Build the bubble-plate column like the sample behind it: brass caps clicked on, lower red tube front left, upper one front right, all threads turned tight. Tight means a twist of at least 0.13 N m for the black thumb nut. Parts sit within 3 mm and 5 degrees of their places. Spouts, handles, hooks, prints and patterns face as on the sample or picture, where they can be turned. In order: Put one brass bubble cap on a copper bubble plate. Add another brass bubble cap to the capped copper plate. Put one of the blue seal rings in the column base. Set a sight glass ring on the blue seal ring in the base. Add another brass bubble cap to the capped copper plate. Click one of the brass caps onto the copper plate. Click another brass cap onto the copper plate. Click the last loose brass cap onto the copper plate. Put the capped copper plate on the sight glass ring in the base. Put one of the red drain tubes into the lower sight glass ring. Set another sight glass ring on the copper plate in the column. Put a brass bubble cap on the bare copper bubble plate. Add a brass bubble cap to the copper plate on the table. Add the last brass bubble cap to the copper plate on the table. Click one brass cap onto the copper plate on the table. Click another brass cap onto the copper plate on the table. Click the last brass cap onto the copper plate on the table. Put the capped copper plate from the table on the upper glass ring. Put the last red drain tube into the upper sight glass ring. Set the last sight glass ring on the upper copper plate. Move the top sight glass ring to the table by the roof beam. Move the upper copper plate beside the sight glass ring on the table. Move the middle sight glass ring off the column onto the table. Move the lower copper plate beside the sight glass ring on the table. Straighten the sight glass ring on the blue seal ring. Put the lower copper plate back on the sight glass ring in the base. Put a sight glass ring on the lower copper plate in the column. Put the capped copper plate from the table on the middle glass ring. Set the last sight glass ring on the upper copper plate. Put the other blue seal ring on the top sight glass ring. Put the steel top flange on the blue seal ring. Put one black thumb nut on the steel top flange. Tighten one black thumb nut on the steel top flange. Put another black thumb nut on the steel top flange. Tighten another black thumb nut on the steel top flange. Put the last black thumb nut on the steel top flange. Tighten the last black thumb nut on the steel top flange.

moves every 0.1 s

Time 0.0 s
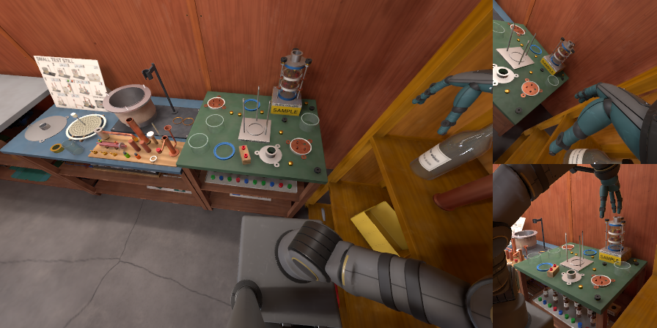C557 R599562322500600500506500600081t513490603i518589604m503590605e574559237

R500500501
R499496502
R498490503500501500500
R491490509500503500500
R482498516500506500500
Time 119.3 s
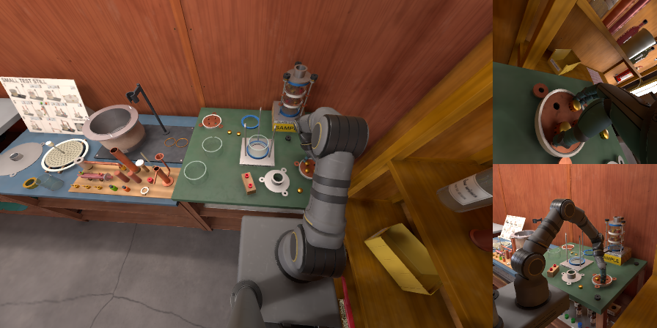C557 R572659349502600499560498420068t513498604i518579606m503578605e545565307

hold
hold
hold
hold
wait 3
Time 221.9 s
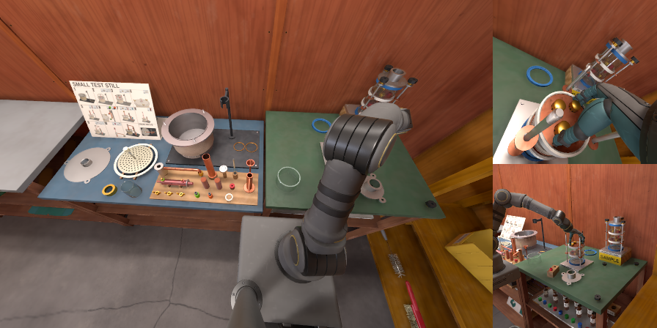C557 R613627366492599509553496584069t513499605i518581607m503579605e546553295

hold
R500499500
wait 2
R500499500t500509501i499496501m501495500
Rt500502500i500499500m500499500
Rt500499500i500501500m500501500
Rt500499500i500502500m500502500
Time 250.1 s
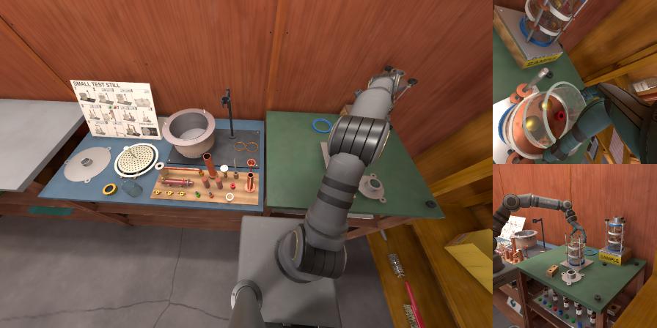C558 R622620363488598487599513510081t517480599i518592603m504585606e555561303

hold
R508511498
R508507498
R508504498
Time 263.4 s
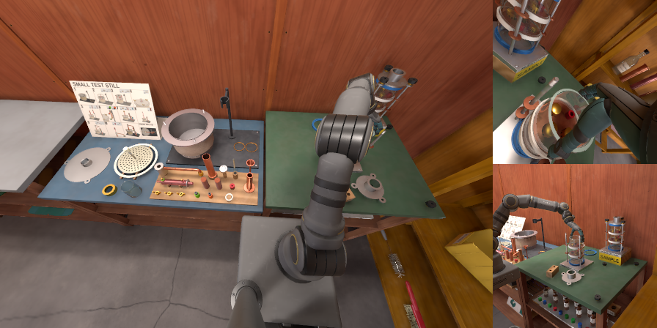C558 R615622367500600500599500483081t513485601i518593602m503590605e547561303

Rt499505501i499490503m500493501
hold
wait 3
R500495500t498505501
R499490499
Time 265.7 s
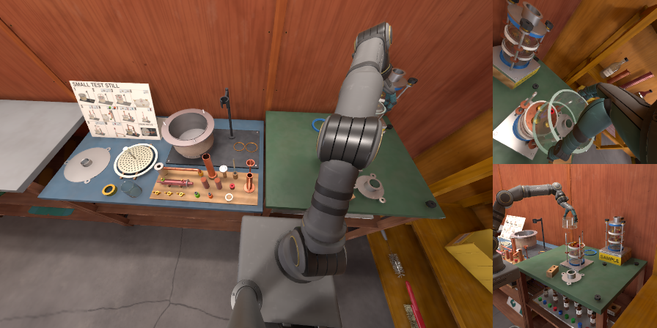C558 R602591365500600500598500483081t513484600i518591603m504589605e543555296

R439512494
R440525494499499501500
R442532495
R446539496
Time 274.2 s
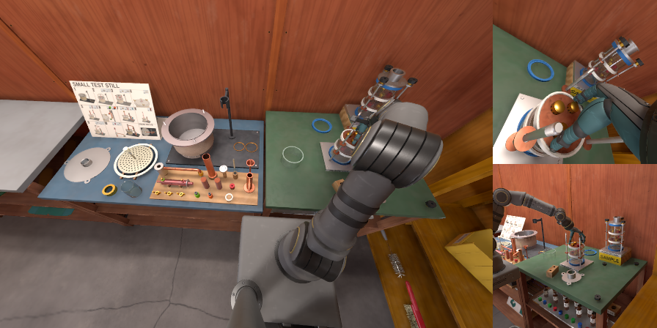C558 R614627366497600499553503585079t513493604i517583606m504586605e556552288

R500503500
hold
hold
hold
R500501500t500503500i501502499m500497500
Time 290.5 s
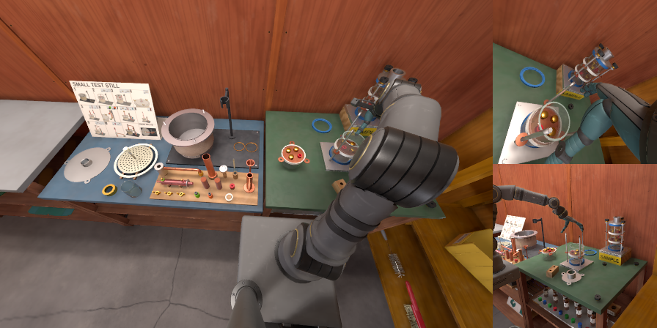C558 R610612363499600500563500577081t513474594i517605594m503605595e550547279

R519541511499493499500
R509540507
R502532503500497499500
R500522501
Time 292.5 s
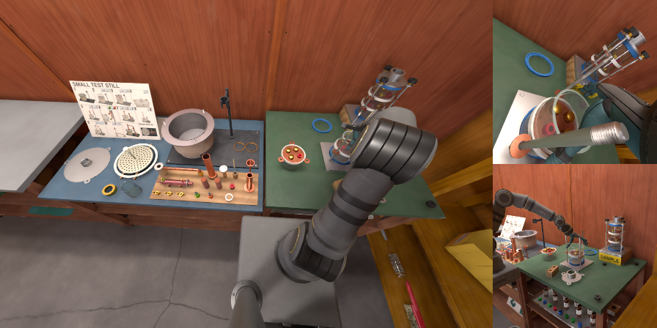C558 R614636367500600500559500581081t513474594i517605594m503605595e557553289

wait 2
Rt500505503i500495504m500495504
hold
Ri500495504m500495504
Ri500494504m500495504
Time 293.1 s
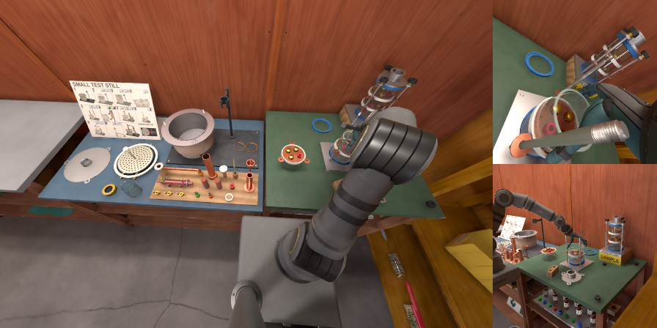C558 R614636367500600500559500581081t513478597i517600598m503600599e557553289

Ri500494504m500494503
Rt500502501i500493504m500494503
Rt500503502i500493504m500494503
Rt500504502i501498501m500495503
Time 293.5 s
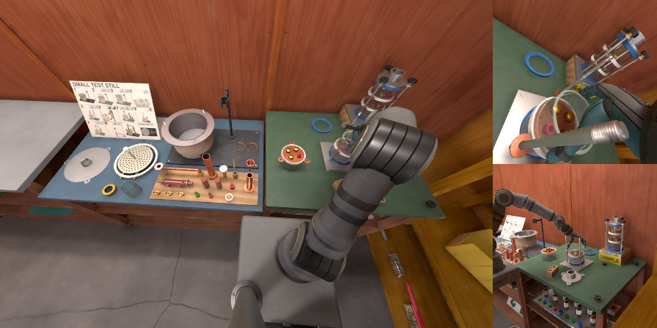C558 R614636367500600500559500581081t513481598i517594602m503594603e557553289

Rm500495502
Rt500499500i500499500m500495501
R500501500500500501500t500498499m500495501
Rt500503501i500493503m500499500
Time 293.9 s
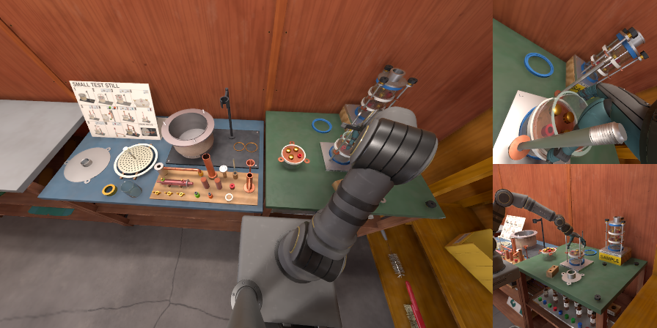C558 R614635367500600500559500581081t513481599i518594602m503589605e557553289

Rt500508503i500491503
Rt500509503
Rm500498500
Rm500496501
Rt499506502i499491503m500494501
Rt499507502
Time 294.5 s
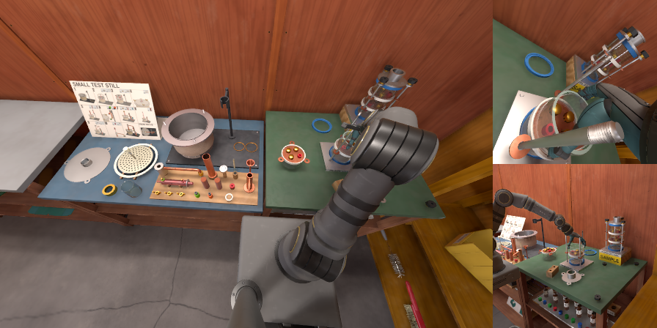C558 R614635367499600500559500581081t513486601i518592603m503591605e557553289

hold
Rt499508502i499490503m500494501
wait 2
R500499499
R499495498
R499491498
R499488499
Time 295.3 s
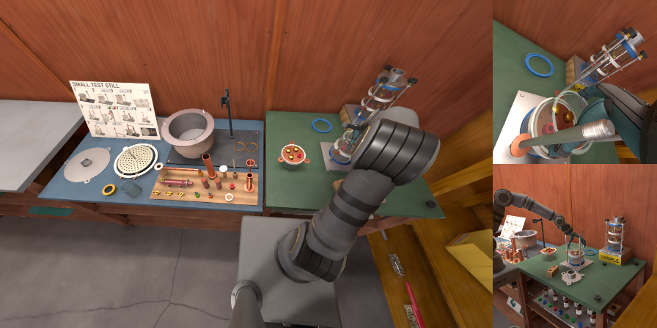C558 R614634366499600500559501581081t513487601i518592603m503591605e557553288

R500487499t499506501i500489504m501492501
R500489500
R500492500
hold
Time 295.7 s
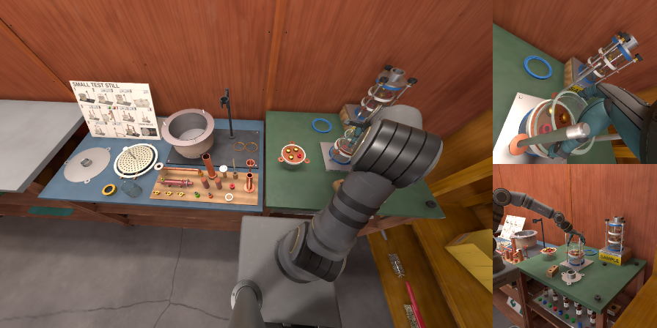C558 R614630366500600500559500581081t513486601i519592603m503590605e556552287

hold
hold
R500491500
R500480500
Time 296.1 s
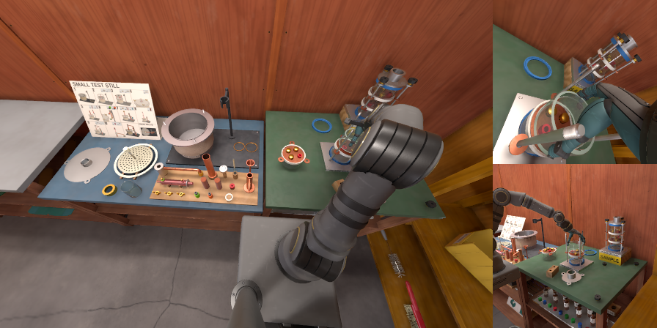C558 R614629366499600500559500581081t513486601i519592603m503590605e556552287

R500464501
R500453501
R499443502
R497438503
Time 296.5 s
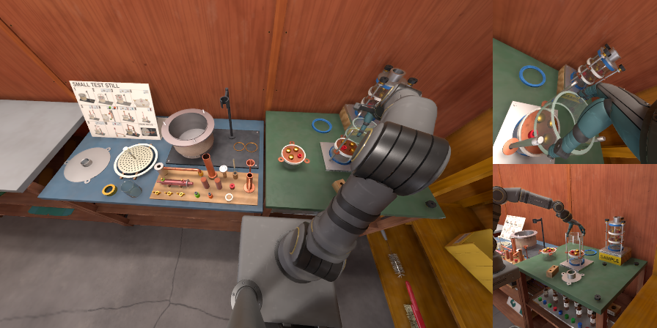C558 R614615366500600500559500581081t513486601i519592603m503590605e553550283

R493437507
R489440510
R483451515
R476464521
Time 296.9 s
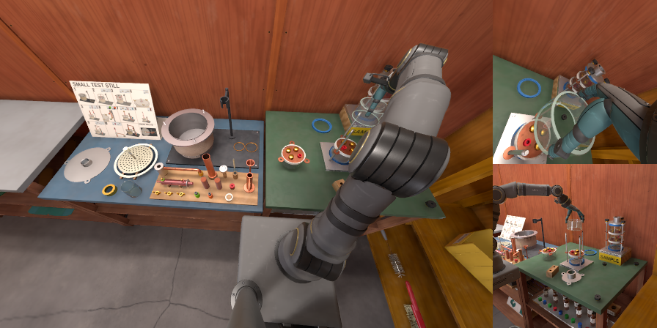C558 R609592370499600500559500581081t513486601i519592603m503590605e552549283

R466484529
R459501534500501500500
R455517536
R455527535
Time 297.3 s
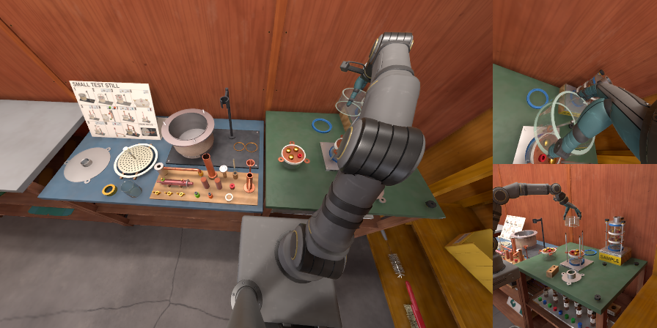C558 R595593382500600500559500580081t513486601i519592603m503590605e549551287

R457534533
R458539531
R460542529
R462545527
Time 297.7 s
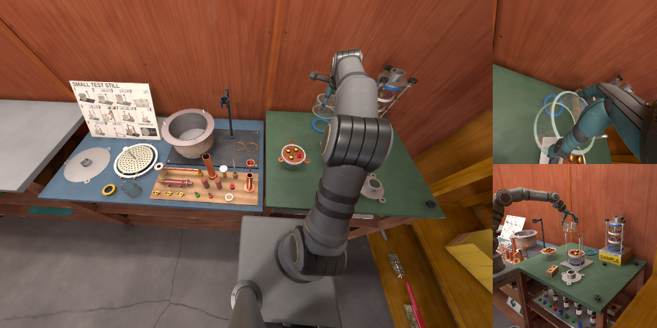C558 R580607393500600500559500580081t513486601i519592603m503590605e545554294

R465548525
R468551523
R471554520
R475555517
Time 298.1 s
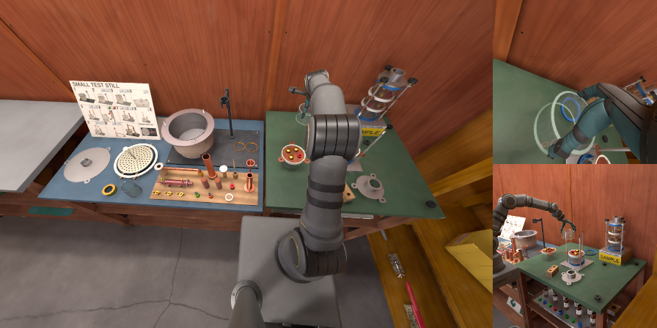C557 R569622400500600500559500581081t513486601i519592603m503590605e540559302

R479557513
R484556510501499500500t499505501i498489503m501493501
R490551507
R494542504
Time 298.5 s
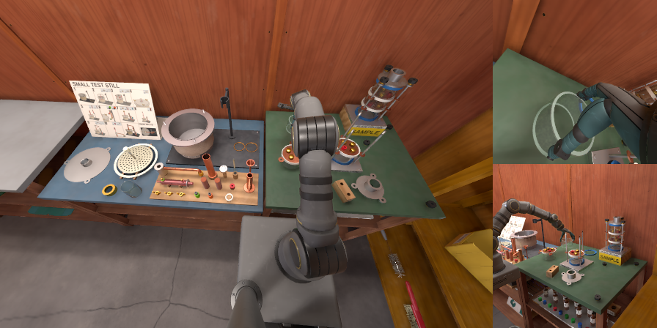C557 R562642404500600500558500581081t513484600i518591603m504589605e536566309

R497532502
R499523500t499507502i499494502
R501517500
R501512499
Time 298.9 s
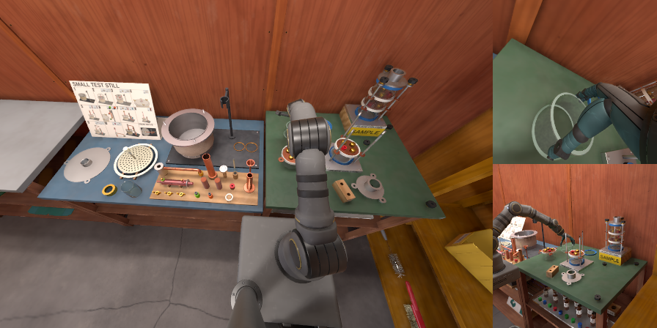C557 R561652405500600500558500581081t513485601i518589604m504589605e535571313

R501508500
R500506499499500500500
hold
hold
R501500501500500500500
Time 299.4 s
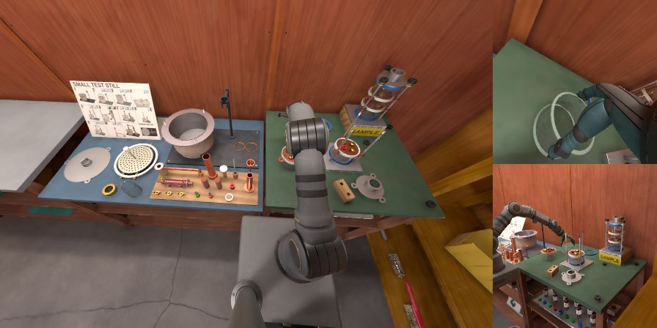C558 R563654405501600502559498581081t513485601i517591604m504590605e535572313

hold
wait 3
R501499500500500500500
hold
hold
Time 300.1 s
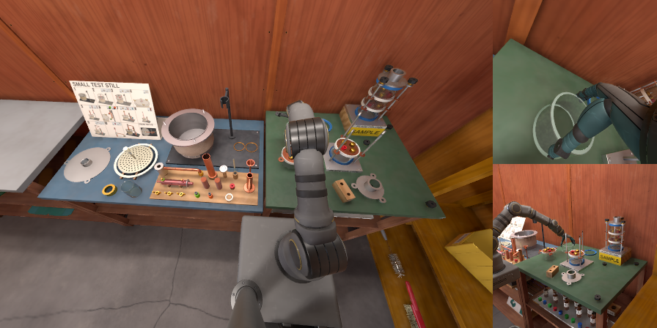C558 R563654406501600503559497581081t513485601i517591604m504590605e534572313

Rt498506501i501493502m500492501
R500500500t499504501i500494502m500494501
Rt500501500i500498500m500498500
Rt500499500i499501500m500501500
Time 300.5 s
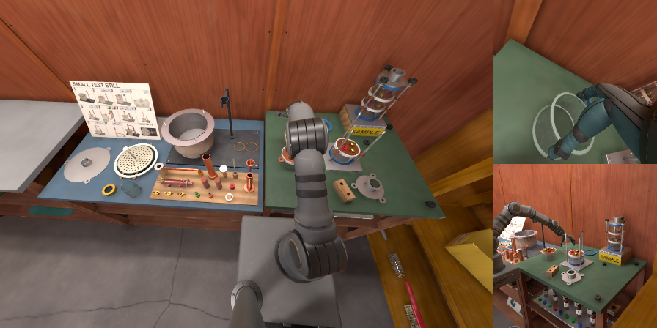C558 R563654406501600503559497581081t513484600i518590604m503590605e534572313

Rt500499499i500502499m500502499
Rt500499499i500503498m500503498
Rt499499499i500504498m500503498
Rt500496497i500510494m500507495
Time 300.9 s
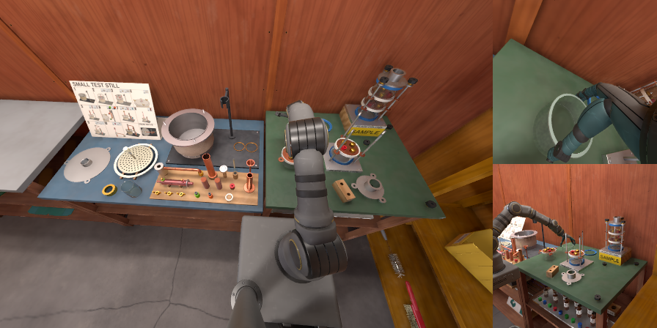C558 R563654406501600502559497581081t513482599i517591603m503594603e534572313

Rt500493496i500512491m500510494
Rt500494496i500511492m500508495
Rt500497498i500505495
hold
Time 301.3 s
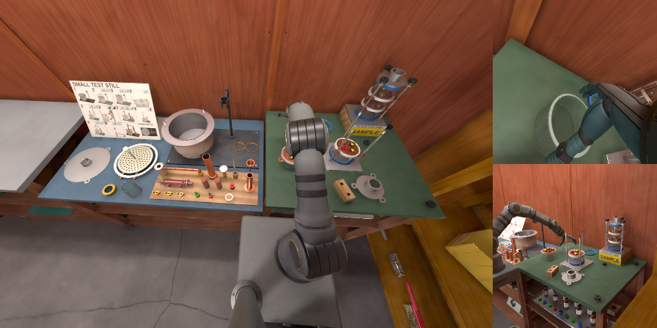C558 R563654406501600502559498581081t513476596i517602596m503602598e534572313

hold
Ri500500501
R500497499499500501500
R500494498498500501500
R500488498498500501500
R501485498
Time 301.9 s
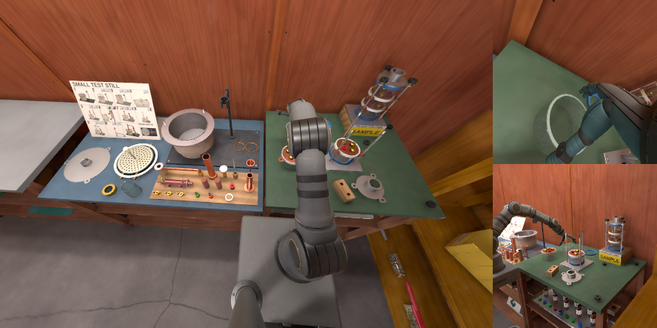C557 R561650405500600501558500581081t513476596i517602597m503603598e534570312

R501485499
R501489500
hold
hold
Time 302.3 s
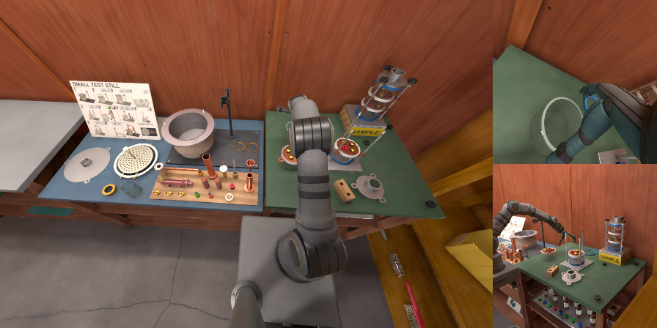C558 R563648405500600500559500581081t513476596i517602597m503603598e536570311

R501499500
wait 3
R501490499500499500500t500502501i500494503m500497502
R503479499499497500500t500508505i500489507m500491506
R513465496499494499500t500512507i500486507m500488507
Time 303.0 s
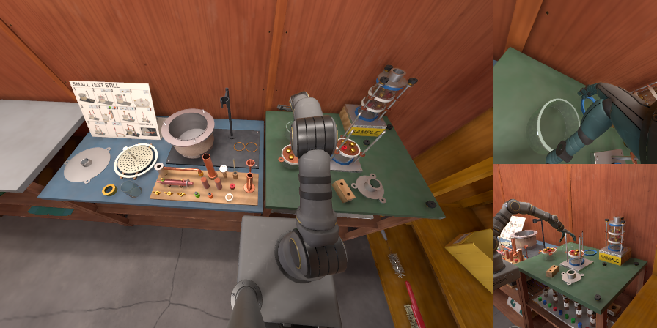C557 R562643405500600500557500582081t513480598i517596601m503598601e536567310

R523457492498489497500i500488506m500487506
R536453485498485496500i500493503m500494503
R541454481498481496500t500507503m500495501
R543459477498479496500m500499500
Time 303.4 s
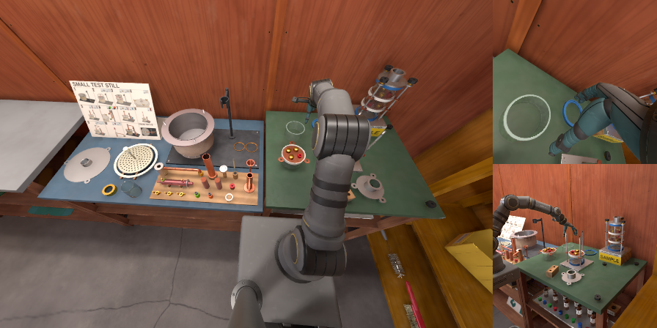C558 R573630400504600498544500590081t513489603i517587605m503588605e545561303

R541465476499478496500t500509503i500497501m500498500
R538471475499477496500t500501500i500499500
R536477474499477496500
R534482473499477496500
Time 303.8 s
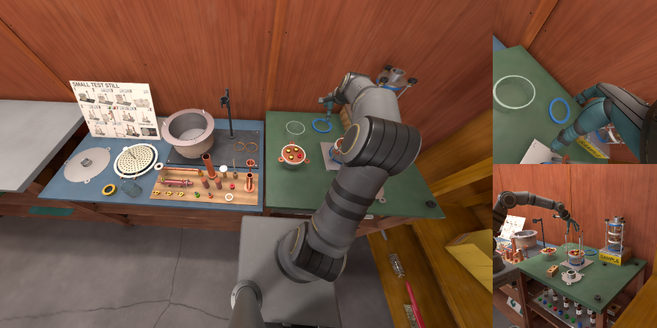C558 R589618391510599499514499599080t512493604i517583606m503587605e555555294

R533488471500477496500
R532493470500477496500
R532498469500477496500
R532505468500477496500
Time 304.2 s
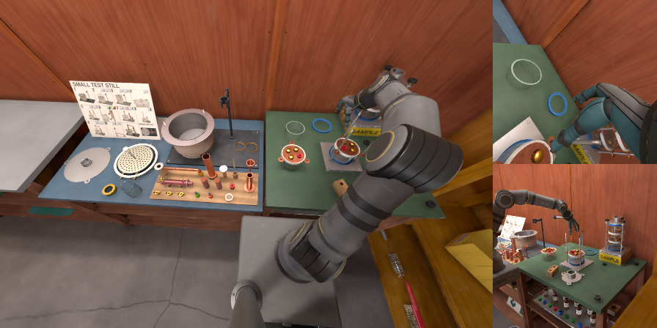C558 R598615381514599502490499599080t513492604i517582606m503587605e563554286

R533513466501477496500
R532525466501478497500
R530535468501480497500
R523540476500484498500
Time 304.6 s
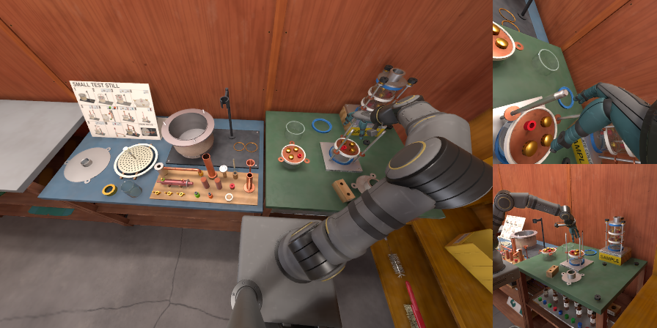C558 R611624368517598509461499592079t513492604i517582606m503587605e571555281

R515540484500489498500
R507532492500494499500
R503523496500497499500
R500512499
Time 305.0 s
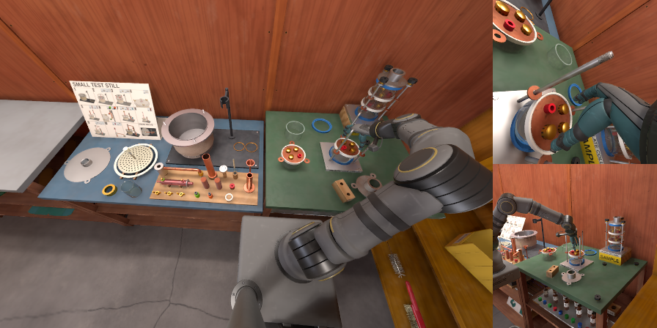C558 R614635365518598510454499589080t512492604i517582606m503587605e577559280

hold
hold
hold
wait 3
R501504500500500501500
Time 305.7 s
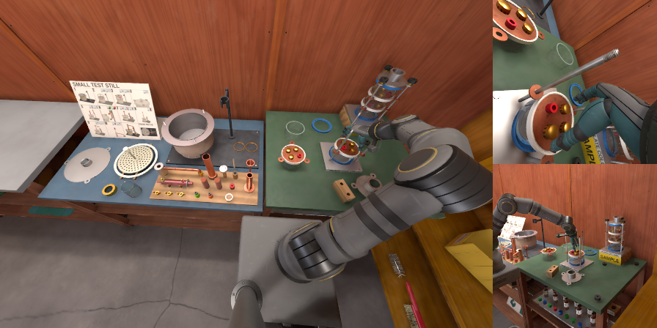C558 R613636365518598510454499589080t512492604i517583606m503587605e578559280

R501509501500500503500
R501513501
R501513501500500502500
R500511500
